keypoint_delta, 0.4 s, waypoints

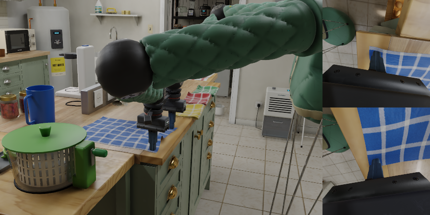R 58 476 1333, 0 100 0, -94 0 33, 0. L -21 476 1097, 0 100 0, -91 0 41, 0. Base. Camera 1400, 1 28 96, 100 -2 0

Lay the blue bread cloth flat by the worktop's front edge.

R535502492500500500500500500 L533501488500500501500500501 B500500500
